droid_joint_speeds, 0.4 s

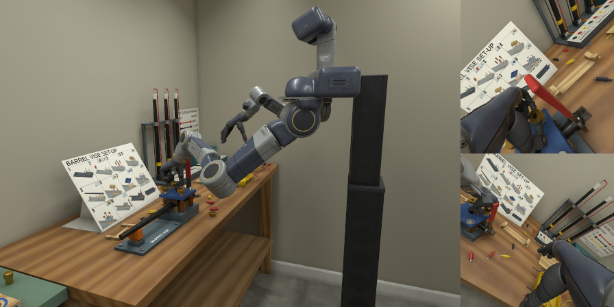R joints 55 81 -68 123 60 -95 59, 443 -184 275, 0 0 -100, 100 0 0, 96, tips 15 -12 123, 21 106 124, 4 106 125, -13 107 122, -28 104 102. L joints 21 56 -63 77 30 -72 32, 618 78 118, 0 0 -100, -98 18 0, 14, tips 17 -25 106, 18 -66 107, 6 -44 71, -10 -40 63, -21 -39 57. Torso joints 651. Base. Camera -58 1121 501, 37 -91 -20, -93 -37 -2

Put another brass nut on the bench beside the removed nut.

[0.00, 0.00, 0.00, 0.00, 0.00, 0.00, 0.00, 0.00, 0.000, 0.000, 0.000, 0.000, 0.000, 0.000, 0.000, 0.000, 0.000, 0.000, 0.000, 0.000, 0.000, 0.000, 0.000, -0.10, -0.01, 0.02, 0.02, -0.25, -0.18, 0.41, 1.00, 0.001, -0.006, -0.001, 0.001, 0.007, -0.001, 0.000, 0.000, -0.012, 0.000, -0.003, -0.011, -0.001, 0.000, -0.007, 0.000, 0.000, 0.000, 0.000]
